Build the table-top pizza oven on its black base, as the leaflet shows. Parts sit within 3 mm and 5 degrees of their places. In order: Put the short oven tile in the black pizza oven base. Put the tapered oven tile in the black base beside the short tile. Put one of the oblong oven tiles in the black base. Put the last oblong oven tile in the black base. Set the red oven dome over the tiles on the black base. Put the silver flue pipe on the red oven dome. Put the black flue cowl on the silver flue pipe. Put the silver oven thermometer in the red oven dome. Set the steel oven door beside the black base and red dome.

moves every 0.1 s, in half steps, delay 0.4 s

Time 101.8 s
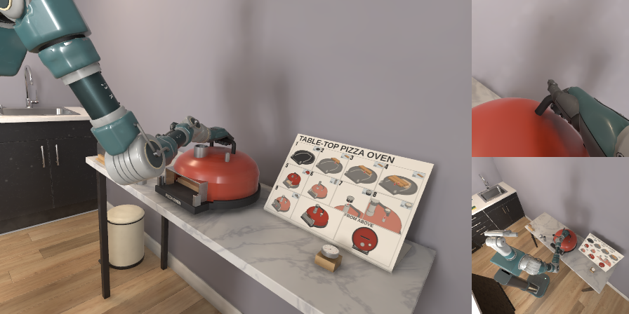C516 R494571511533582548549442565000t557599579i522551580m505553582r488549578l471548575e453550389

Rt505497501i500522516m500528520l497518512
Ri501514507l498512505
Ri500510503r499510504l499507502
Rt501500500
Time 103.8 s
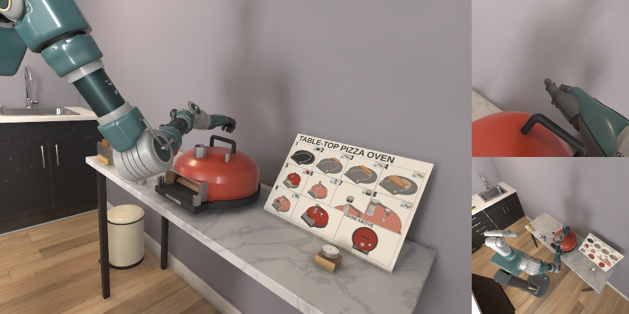C516 R494554511533581548549441565000t565596580i523581605m505584611r487578606l468569591e460545390

R497490500
hold
hold
R497500497
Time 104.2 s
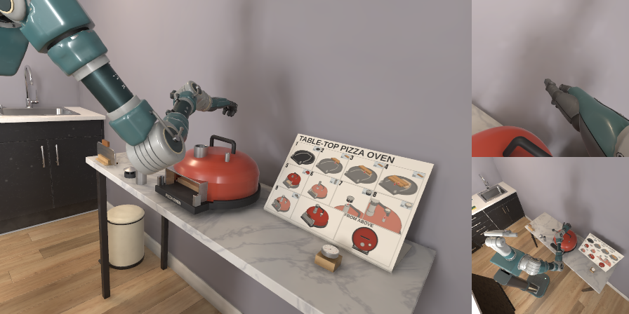C516 R494542511533581548549441565000t565596580i523581605m505584611r487578606l468569591e464542392

hold
Rt502498502i500501503m500500501
Rt511480514i500506512m500503504r500496499l500499500
Rt506449532i501515518m500506507r501482494l501493497
Rt479421542i501524514m501517512r502469477l505479488
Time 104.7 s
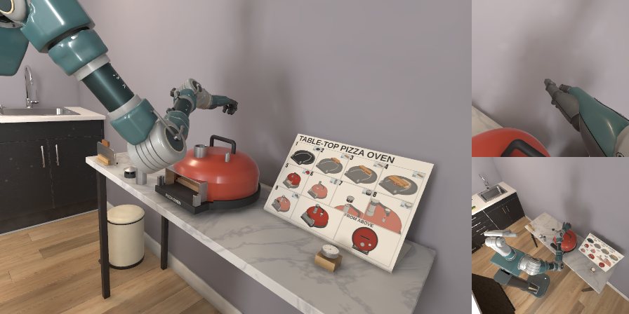C516 R494541511533581548549441565000t565596580i523581605m505584611r487578606l468569591e464542392

Rt443414530i501517507m501517510r503470469l509473476
Rt450440513m501511505r502482472l507478476
Rt466467499m501506502r502492482l507491483
Rt488488497
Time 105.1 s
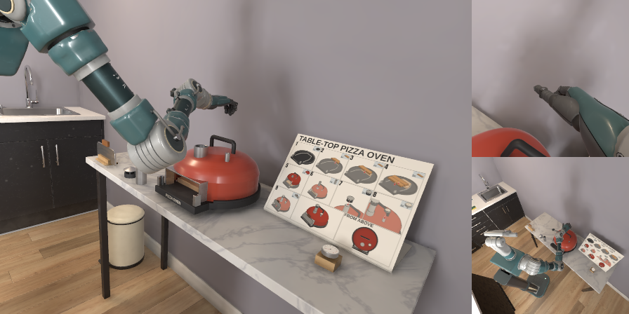C516 R494541511533581548549441565012t574564602i523593621m505589617r487566602l469564589e464542392

Rt493495498r500499495l502500495
Rr500500498
R486502497500500506500t498505501i500495501m500494500l501500498
R469510492499502513500t499511501i500489501m500488500
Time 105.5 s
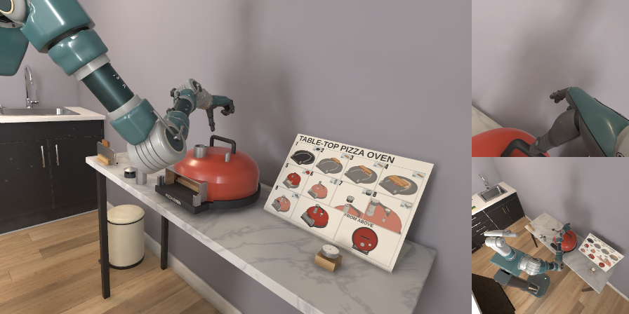C516 R494541511533581548549441565096t519489624i524606624m507606625r490540568l478539563e464542392

R448518484500504520500t500516501i500488501m500488500
R428526479500504528500t500513500i500489500m500488500
R418532475501504533500t500504500i500498500m500498500
R417536473501504535500t500512500i500493500m500493499r500500499l500500499
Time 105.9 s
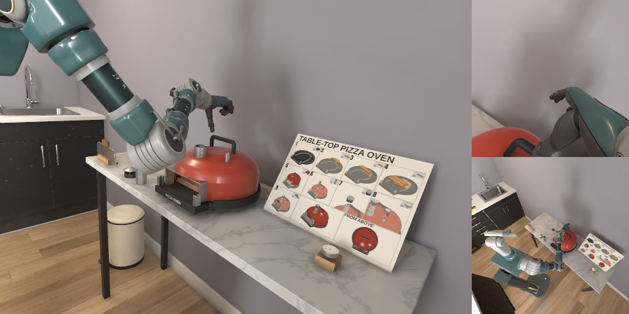C516 R491543510530583548552444565092t515493624i524600626m507601625r490540566l479539560e462543392

R415538472501506535500t500504500i500499500m500498500r500499500l500499500
R415538472503506534500i500497500m500495500r500500501l500499500e449528477
R415538472504504535500t500504500i500498500m500497500r500500501l501500500e448526473
R415538472504504535500t501517499i499492500m500491499r500501498l500501498e443524469
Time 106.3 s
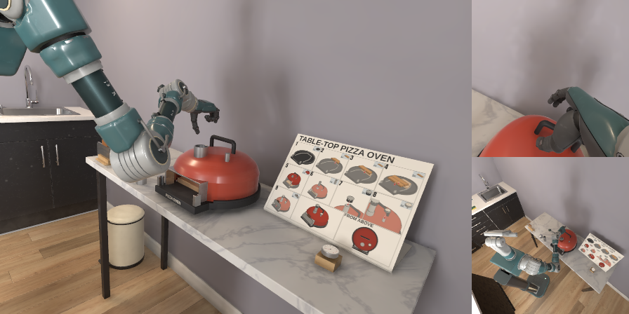C516 R474550505511587548566457562070t515506624i524591626m507591625r490540566l479539560e453550389

R414540473507506535500t500498500i500498500m500499500r500500499l500501500e456518465
R412540472507506535500e469512458
R414540470508504534500r500500501e477508455
R415540472508504534500e475508452
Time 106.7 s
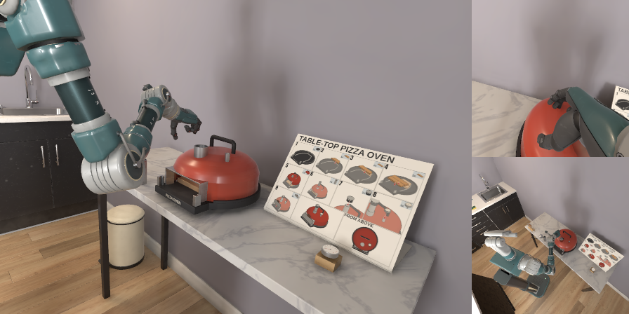C516 R456558499490586550577475558055t515515624i523585626m507585625r490540566l479539559e440556383

R424542477507504530500t500499500e477506460
R435542489507502524500e489502472
R453540501506502514500e492500486
R473536510e497500500
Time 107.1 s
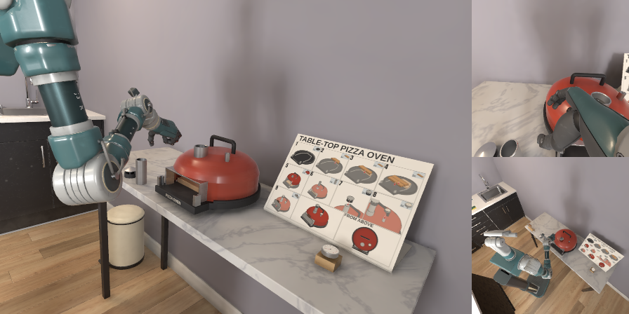C516 R437567493471577556584492554062t515508624i524585626m507586625r490540566l479539560e434558373

R486524511e507500507
Re508500506
hold
hold
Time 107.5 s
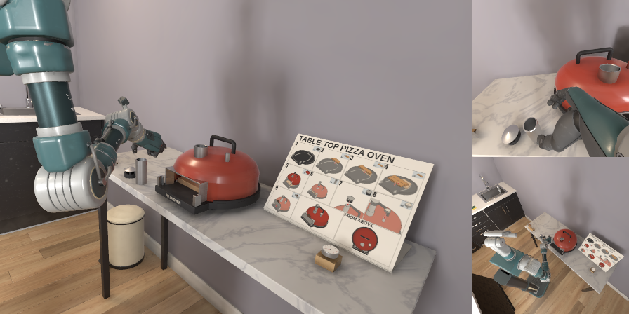C516 R426575493464571560585500552062t515508624i524585626m507586625r490540566l479539560e431559370

hold
hold
hold
R499502499
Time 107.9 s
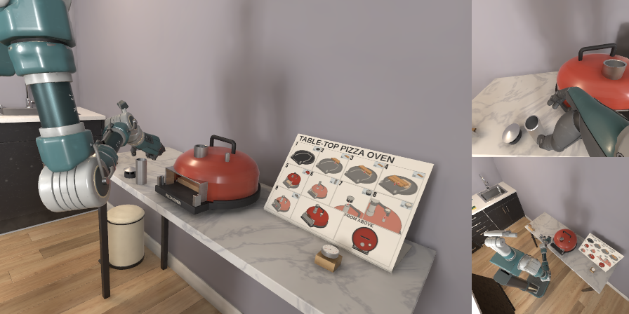C516 R426576494464571560585500552062t515508624i524585626m507586625r490540566l479539560e432559370

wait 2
R497498500
hold
R496502501
R487516513e508498511
R480528525501498501500e514496523
R480534528e506498525
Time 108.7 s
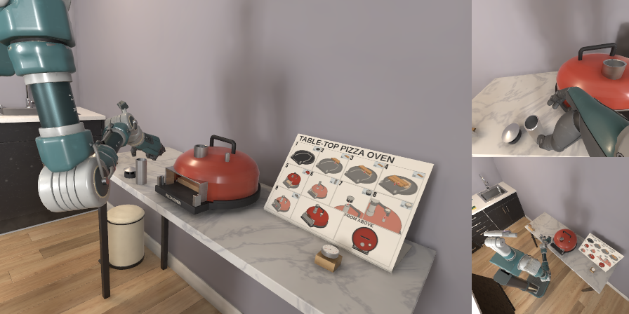C516 R426577494464571560585500552062t515508624i524585626m507586625r490540566l479539560e432559370

R482532527e504498527
R480530525e510496530
R482530524e516496530
R483528523e514496528
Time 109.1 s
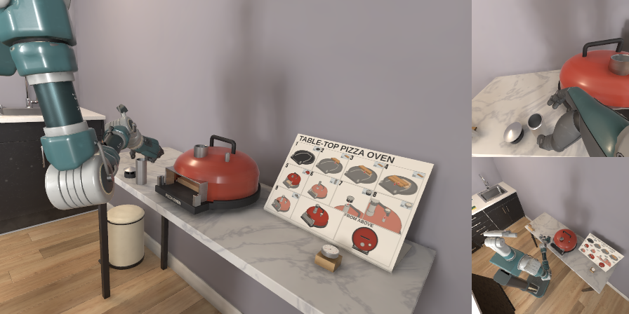C516 R423582498463571560585500553062t515508624i524585626m507586625r490540566l479539560e433558374

R486522517e504496524
R490512510
hold
hold
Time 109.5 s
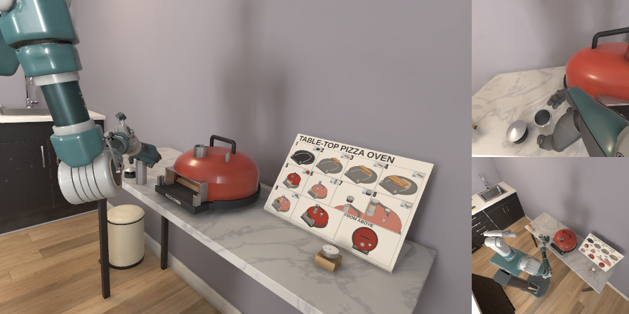C516 R419589504463571560585500553062t515508624i524585626m507586625r490540566l479539560e436557380

Rt500503500i500498500m500497500
Rt500509500i500493500m500492500
Rt500512500i500489500m500488500
Rt500511500i500489500m500488500
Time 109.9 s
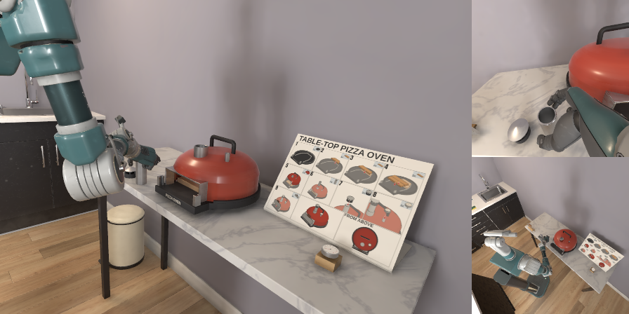C516 R418590505463571560585500553062t515508624i524585626m507586625r490540566l479539560e435557382

Rt500506500m500493500
Rt501509499i500495499m500496499r500500499l500500499
Rt502525493i499489497m499489496r500500497l500500498
Rt504540484i498482494m499482492l501500497
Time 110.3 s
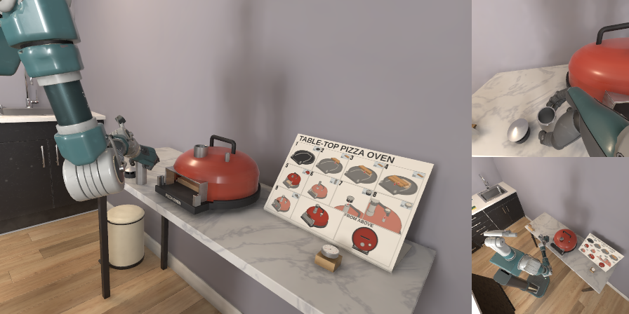C516 R419590505463571560585500553041t515519624i524575626m507574625r490540566l479539560e435557382

R499496499t504541483i498480494m499481492r500500497
R497480497t504541483i498477494m499477492r500500497l501501498
R500462494t504539484m499477492l501500498
R508452483t504537485i498479494m500479492r500500497l500500498
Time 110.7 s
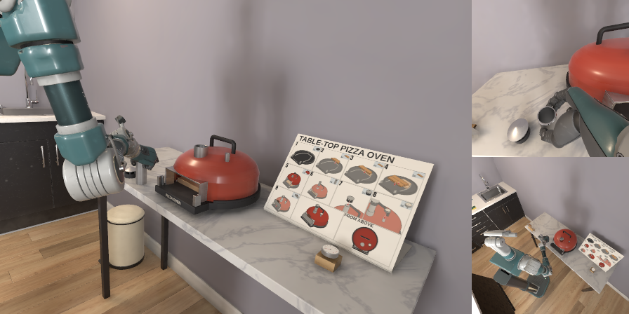C516 R419590505463571560585500553035t515523624i524572625m506573625r490540563l479540558e435557382

R516452470t503532488i498483495m500483494l500500498
R514462469t502526492i498487497m500486496r500500497l500500498
R510474476t502522494i498489498m499488497l500501498e523494486
R504486487t502520495i498491498m500490497r499501498l500501498
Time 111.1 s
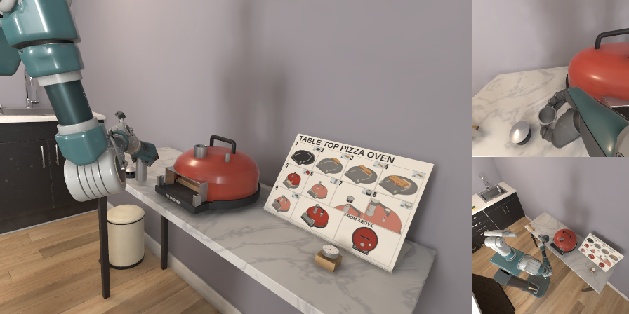C516 R420584504463571560585500553034t515523624i524571625m506572625r490540560l479540555e437557381

Rt502518496
Rt502516496i499491498l500501499
Rt502520495i499490498m499489496r500501499l500501499
R499496499t503525493i499488497m499487496
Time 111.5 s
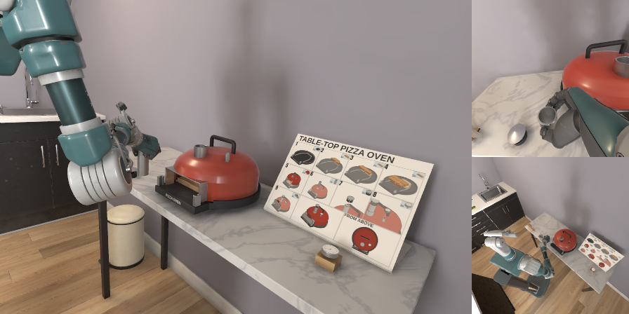C516 R423578499463571560585500553035t515522624i524572626m506573626r490540558l479541552e441556377

R514482494500506500500t503529492i498486497m499485495r500502499
R531466489499514499500t503530491
R547452484499522499500
R555440482499526499500t503529491i499486496
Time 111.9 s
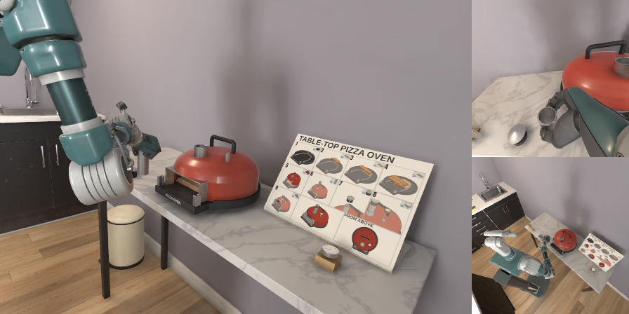C516 R423578499463571560585500553035t515522624i524571625m506572625r490542556l478542551e441556377

R561432479499528499500t503527492e510496507
R565428477499528499500e514496511
R566428479499528499500t503526492i499488497m500487495e511496517
R565428480500528500500e508496525
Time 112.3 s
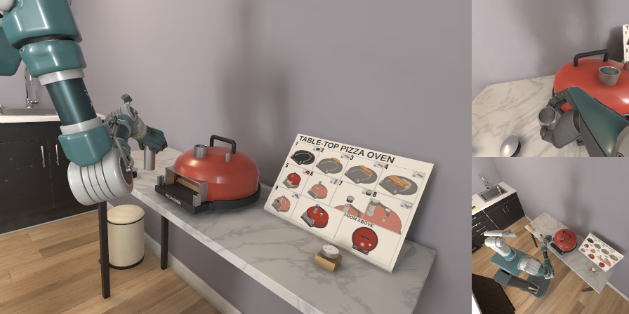C516 R431570497470571563591500542035t515522624i523572626m506572625r490543556l478542551e441556376

R564428479500530500500t503526493m500487496e508494531
R564430479499530499500e511492537
R565428480499528499500e514488542
R566430479499528499500t502525493e516486544
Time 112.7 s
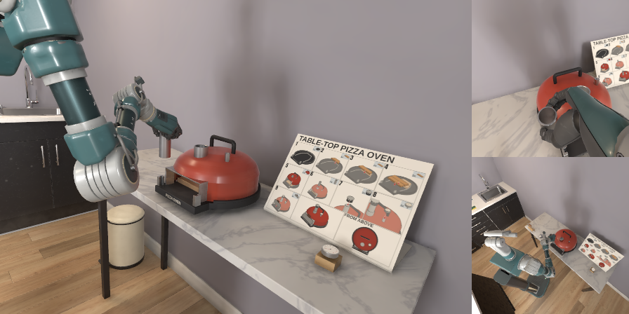C516 R448552492486572568598500520035t515522624i524571625m506572625r490543556l478542551e444555380

R568446477499532499500e518486538
R568464477499532499500e517486528
R558488482499526499500e511492514
R542508486499520499500e506496500
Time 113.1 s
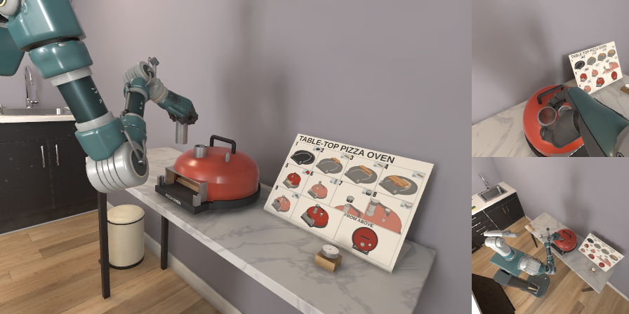C516 R464538487501573569600500498035t515522624i524571625m506572625r490543556l478542551e446553388

R523522492
R504526496500504500500
R496518499
R494504500
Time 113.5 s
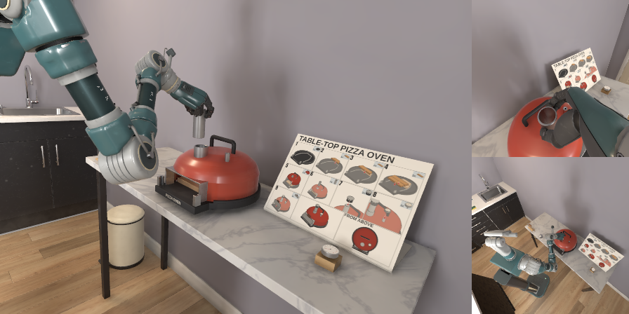C516 R476534484514573567598500480035t515522624i524571625m506572625r490543556l478542551e449551392

hold
hold
R497508497499500501500
R496516496
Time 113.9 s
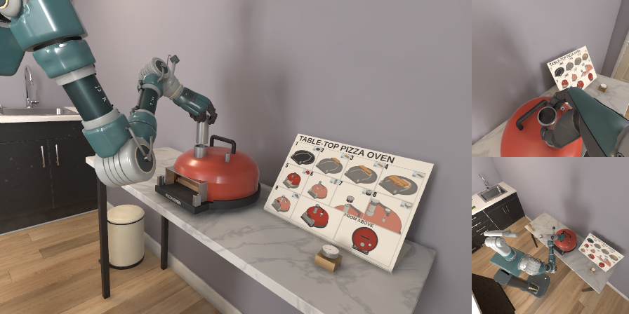C516 R478538483516573566597500477035t515522624i524571625m506572625r490543556l478542551e448552389

R497516497499500501500
R496514499
R496518499
R496522499
R496522499
